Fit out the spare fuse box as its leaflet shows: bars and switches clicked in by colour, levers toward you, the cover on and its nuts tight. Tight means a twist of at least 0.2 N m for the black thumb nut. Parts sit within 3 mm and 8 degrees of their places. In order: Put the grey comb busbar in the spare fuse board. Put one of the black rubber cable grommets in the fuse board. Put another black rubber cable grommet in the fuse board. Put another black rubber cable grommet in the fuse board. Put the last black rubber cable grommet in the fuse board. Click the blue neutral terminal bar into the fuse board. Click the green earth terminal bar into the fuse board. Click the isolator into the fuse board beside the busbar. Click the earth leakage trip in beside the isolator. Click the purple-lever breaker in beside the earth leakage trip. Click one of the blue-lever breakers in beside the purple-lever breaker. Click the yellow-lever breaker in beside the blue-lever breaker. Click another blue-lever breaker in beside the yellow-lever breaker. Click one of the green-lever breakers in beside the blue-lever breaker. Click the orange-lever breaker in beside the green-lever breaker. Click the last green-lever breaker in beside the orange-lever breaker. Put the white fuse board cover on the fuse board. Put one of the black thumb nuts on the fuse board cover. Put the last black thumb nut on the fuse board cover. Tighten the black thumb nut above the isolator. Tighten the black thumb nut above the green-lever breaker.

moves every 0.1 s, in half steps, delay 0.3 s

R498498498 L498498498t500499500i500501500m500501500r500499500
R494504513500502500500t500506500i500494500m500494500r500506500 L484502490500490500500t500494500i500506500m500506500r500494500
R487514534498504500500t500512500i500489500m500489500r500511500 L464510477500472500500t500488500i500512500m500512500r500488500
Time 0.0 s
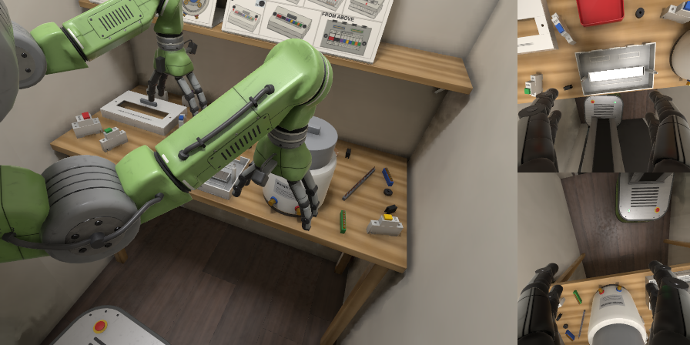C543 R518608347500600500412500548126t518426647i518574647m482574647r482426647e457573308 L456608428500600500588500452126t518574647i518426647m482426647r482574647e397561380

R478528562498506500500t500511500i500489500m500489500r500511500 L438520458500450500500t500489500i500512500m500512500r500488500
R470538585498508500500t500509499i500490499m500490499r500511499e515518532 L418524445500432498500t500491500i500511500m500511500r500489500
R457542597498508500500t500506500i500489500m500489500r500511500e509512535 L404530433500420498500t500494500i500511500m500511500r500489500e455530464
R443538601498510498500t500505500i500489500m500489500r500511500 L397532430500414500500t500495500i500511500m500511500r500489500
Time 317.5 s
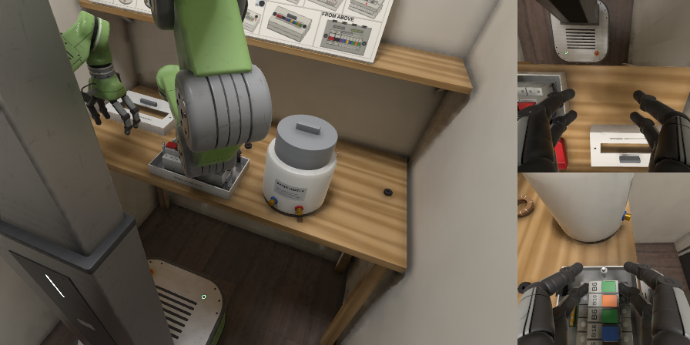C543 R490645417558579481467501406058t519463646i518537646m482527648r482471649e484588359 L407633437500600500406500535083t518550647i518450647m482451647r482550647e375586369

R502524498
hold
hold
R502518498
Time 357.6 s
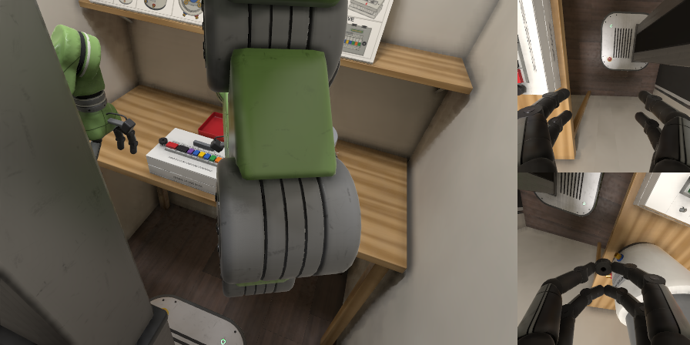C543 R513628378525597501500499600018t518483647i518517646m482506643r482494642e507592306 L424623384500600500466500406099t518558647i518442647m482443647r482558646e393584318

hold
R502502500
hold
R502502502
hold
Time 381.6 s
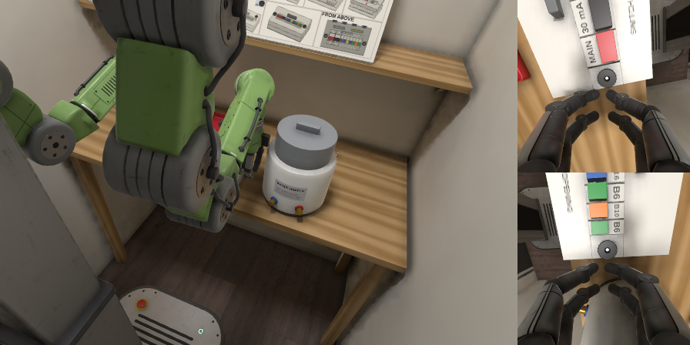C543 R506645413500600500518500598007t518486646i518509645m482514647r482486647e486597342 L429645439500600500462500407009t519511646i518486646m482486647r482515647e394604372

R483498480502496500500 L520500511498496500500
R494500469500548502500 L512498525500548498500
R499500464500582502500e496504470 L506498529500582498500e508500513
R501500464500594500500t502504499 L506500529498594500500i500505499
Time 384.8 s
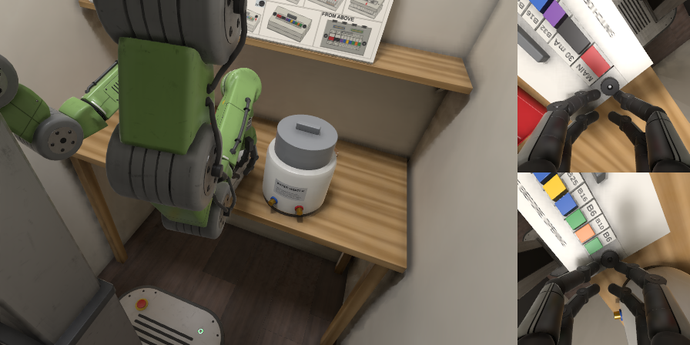C543 R498645406500600500577500564017t519487646i518520648m482514647r482486647e484599332 L438645445500600500411499454014t518518648i518488646m482486647r482515647e400602381

R523498551500408500500i500505502 L467500450500408500500t500503501
R510498529500452498500 L484502472500452500500t500504501
L497500492
hold
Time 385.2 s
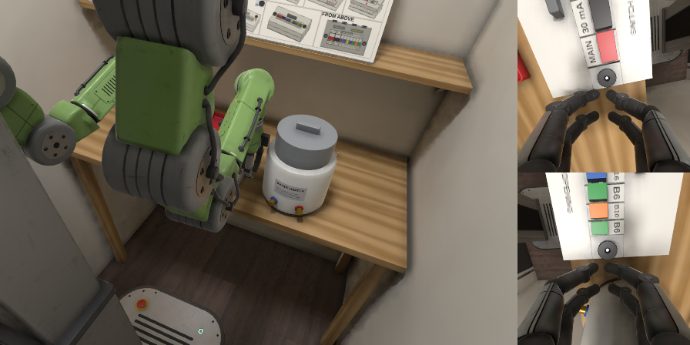C543 R506645413499600500519500598007t518486647i518509645m482514647r482486647e486597341 L429645439501600500462500408009t519511645i518486646m482486647r482515647e394604372

Ri500501500
hold
R496498503500492500500 L501498494500494500500
R485498522500454502500 L508498473500456500500
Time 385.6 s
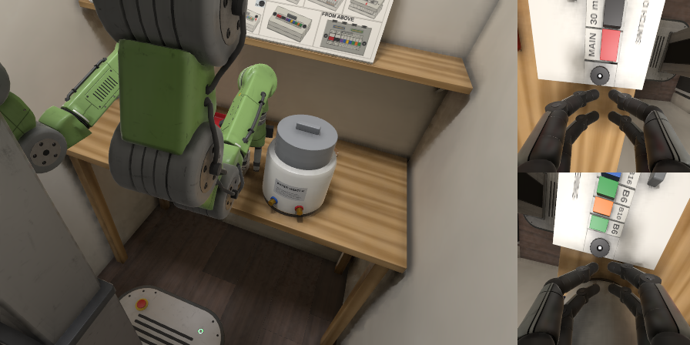C543 R507645415500600500507500600012t518486647i518514647m482514647r482486647e486596342 L428645437500600500473500404012t519514646i518486646m482486647r482515647e394604372

R473498540500420502500 L518500453500420500500
R471498526502432500500 L524500468500430500500
R475498495 L524500499
R488500473500524500500 L515498520500524500500
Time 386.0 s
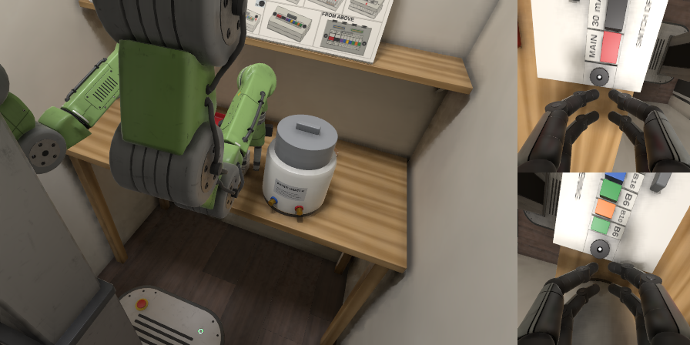C543 R505645418500600500486500599012t518486647i518514647m482514647r482486647e487595346 L429645434500600500493500400012t519514646i518486646m482486647r482515647e392604369

R499502464500566502500 L508498529500568498500
R501500464500590502500t502504499 L504500530498590498500i500505499
R499500464500594502500t502504499 L506498529500594500500i500506499
R491500467500594500500 L512498527500594500500i500506499
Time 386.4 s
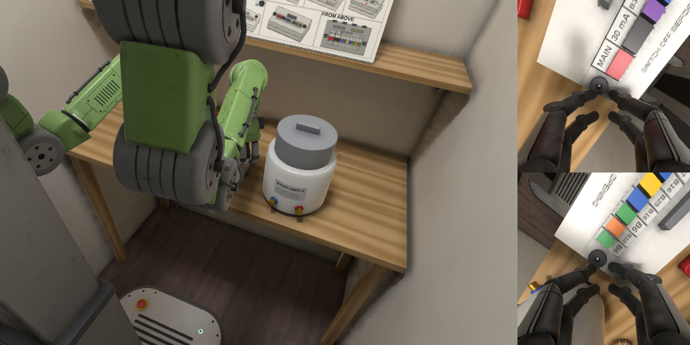C543 R502645418501600500477500597016t517482648i518514647m482514647r482486647e486596343 L432645434500600501502501400016t519514646i518481647m482486647r482515647e394604372

R484500470500594500500t501502499 L517498524500594500500
R478500475500594500500i500496499 L525498521500594500500i500504499
R476500475498586500500i500493498 L529498518502588500500t499495499
R484502470498552502500t500499500i500491497 L521498523502554498500t499493498i500502499
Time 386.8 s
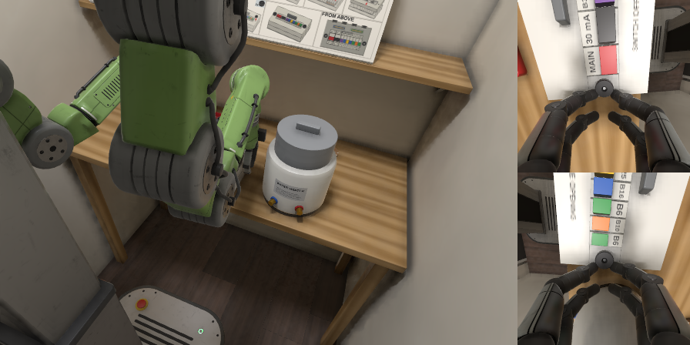C543 R501645412500600501541499591016t519486647i518518648m482514647r482486647e485599337 L434645440500600500441500419016t519517647i518485647m482486647r482515647e397603377

R498502468500508502500i500488497 L508498527500508498500t500490498i500499500
R522502487500454502500t499499501i500486496e499488492 L478496513500454500500t500489497i500498500e506498517
R544500514500412500500i500487496 L452498489502414500500e481510478
R545498544500390500500i500497499 L446500461502392500500t500501500e469514452
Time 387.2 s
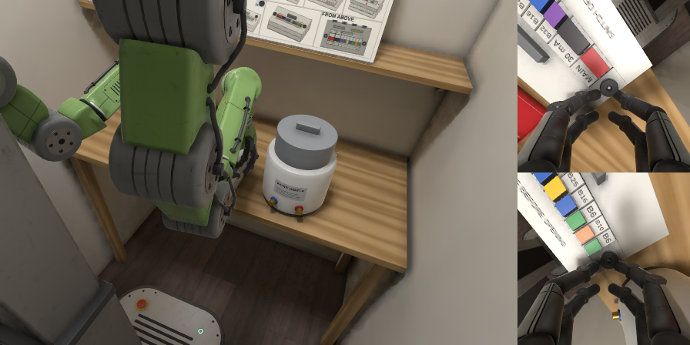C543 R498645407500600500578500562019t519487646i518522648m482514647r482486647e484600332 L438645445500600500411500455015t518520648i518488646m482486647r482515647e400601381

R529498561500384498500i500503501 L459500441502386500500t501504501e468512442
R502496568500384498500i500505502 L486500431500384500500i500499500
R480498557500392500500 L509500438500392500500
R471498526502426500500 L524500466498426500500t500501500
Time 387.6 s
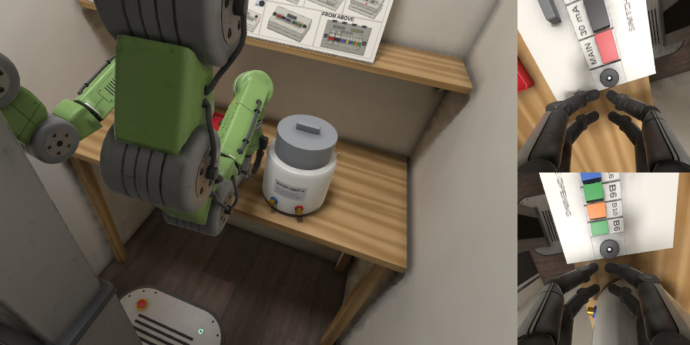C543 R505645412499600500528500596007t518486647i518509645m482514647r482486647e486597340 L430645441500600500453500412008t518511646i518487646m482486647r482515647e395604373

R475498493502468500500 L524498499
R488498473502524500500i500501500 L515498520500522498500i500501500
R499500466500566502500t502501499 L510498529500566498500
R503502463500590502500t502504498 L508498531500590500500
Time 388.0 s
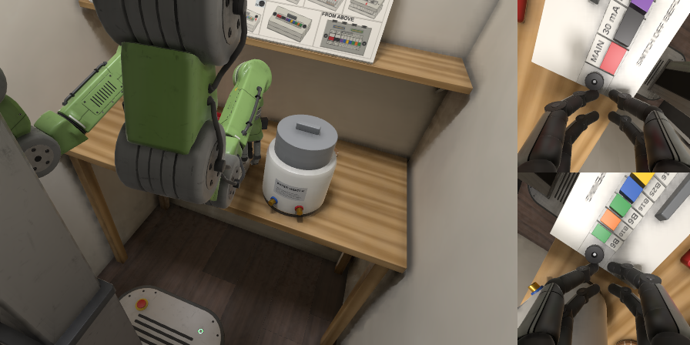C543 R502645421501600500465500594011t517486647i518513646m482514647r482486647e486595346 L431645432499600500515500401013t519514647i518485646m482486647r482515647e393604369

R499500466500594502500t502504498 L512498531500596500500i500503500
R491500467500594502500 L518498528500596498500
R485500468500594500500t501503499 L523496523500596498500
R478500471500596500500i500495499 L527496518500594500500
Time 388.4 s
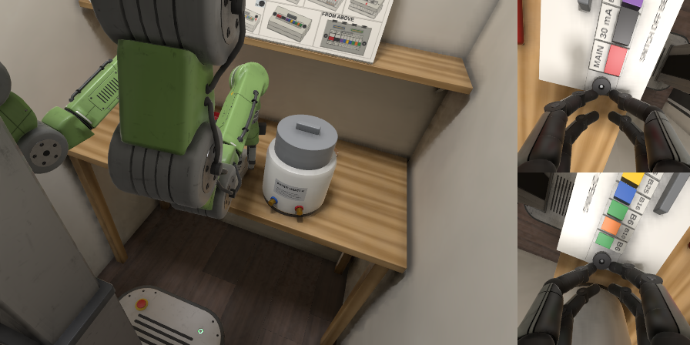C543 R502645415500600500509500600016t518484647i518516647m482514647r482486647e485597340 L432645438499600500471500404013t519514646i518485647m482486647r482515647e395604374

R476500473500588500500 L529498518500588500500t500495499
R482500470498552502500t500499500i500491498 L519498524500552500500t500492498i500501499
R498502468498510502500i500488497 L506498529502508498500t500490498
R522502487498456502500i500485496 L478496515502456498500t500489497i500499500
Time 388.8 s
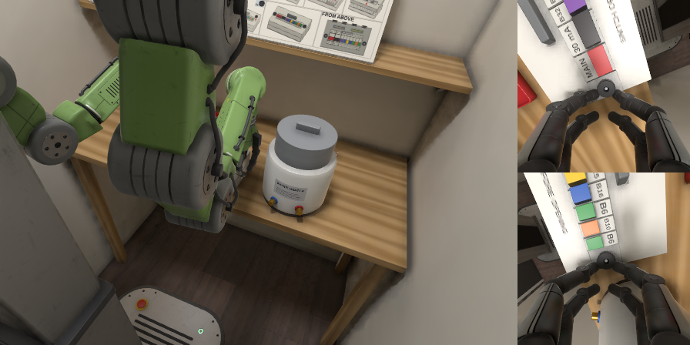C543 R499645409501600501568499574018t519487646i518521648m482514647r482486647e484599335 L436645442500600500419499442019t518521648i518486647m482486647r482515647e399602379

R544500512500414500500i500485495 L452498491502414500500t500491497
R544498542500392500500i500498499 L446498459500392500500t500500499
R529498561500384500500i500504501e517482562 L459500439500386500500t500503501
R501498566500384498500e515478563 L487500433500384500500
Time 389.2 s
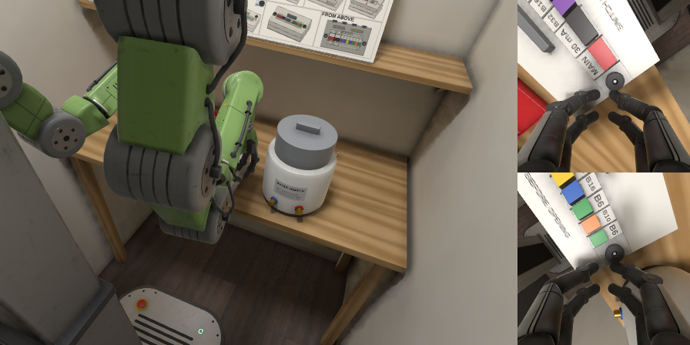C543 R501645406500600500563500578009t519486646i518511646m482514647r482486647e484599334 L435645446500600500422500437009t518512646i518486646m482486647r482515647e398602379

R478498558502392500500 L511500438500390500500
R471498526502424500500 L524500466500424500500t500501500
R477498495502468500500 L524500499
R488500473500524500500 L515500522498524500500
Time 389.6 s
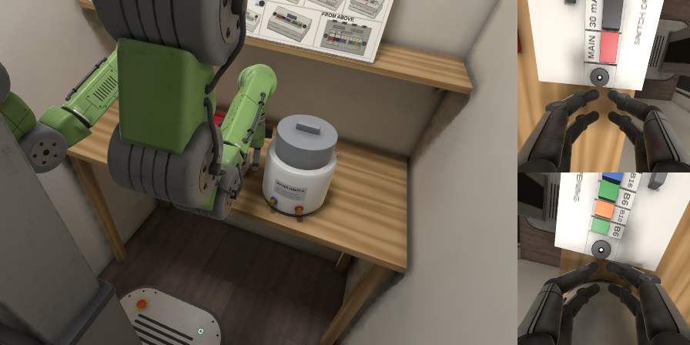C543 R505645418500600499487501599011t519486646i518513646m482514647r482486647e487595346 L429645434500600501492501400011t518513647i518486647m482486647r482515647e392604369

R497500466500568502500t501500501i500501500 L510498531498568498500
R498502460501590504500 L513496535500590498500
R494502460501594504500 L519496534500594498500i500492503
R487502463498596502500 L526494529500596498500i500488504
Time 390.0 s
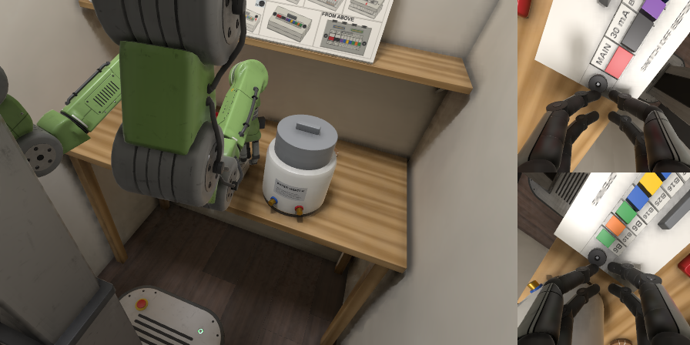C543 R502645419501600500476500597012t517485646i518513646m482514647r482486647e486596343 L431645434499600500503500400007t518514646i518491645m482486647r482515647e394604371

R481502468498596502500t502499500i500499500 L534494526500596498500i500484505
R480502471500594502500t501500500 L541494518500596498500i500480506
R480502473500588502500i500492499 L544496512500588498500i500475508
R487504467498554502500i500489498 L532502514500554500500i500473509
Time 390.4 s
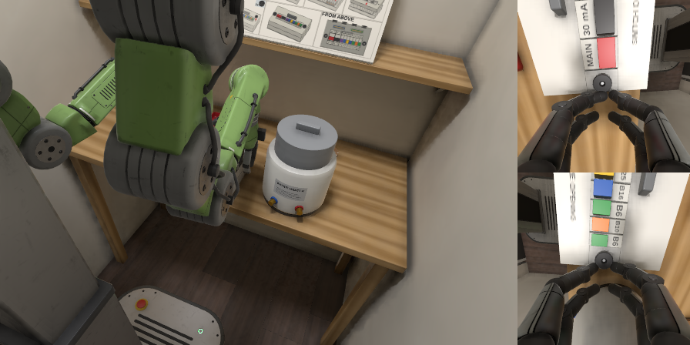C543 R501645412501600500540499592018t518485647i518519647m482514647r482486647e485598337 L431646441499600500442500419000t518514646i518499642m482486647r482515647e397603377

R497502466498510500500i500487497 L511500521500510500500i500492503
R522502483498456500500i500485496 L477498509500454498500t501494499i500505499
R542498512500414500500t499500499i500489496 L452500489502412498500t501493498i500509498
R542498543500392500500i500499499 L446500463502392500500t501496499
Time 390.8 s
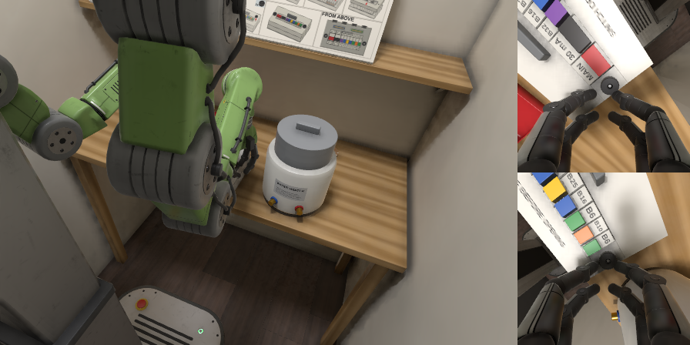C543 R498645407500600500578500563019t519485647i518521649m482514647r482486647e484599332 L438645445499600500411499455027t518520648i518477649m482486647r482515647e400602381

R527500561500386500500i500504501 L460500443500386500500t500499500
R504498568500384500500i500506502 L487500433498384500500t500501500i500502499
R480498559502390500500e507480550 L511500438500390500500
R471498526502424500500 L524500466500426500500
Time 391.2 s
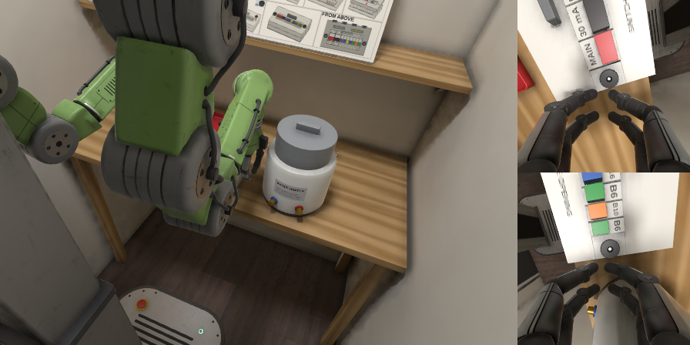C543 R505645411500600500528500596007t518486646i518509645m482514647r482486647e486597340 L430645441500600500453501412012t519512646i518484647m482486647r482515647e395604373

R475498491 L522500497
R490498471502524500500 L515498520498524500500
R499500464500568502500 L510498529498566500500i500502500
R498502458498590502500t503498502 L508496531500590498500i500503500
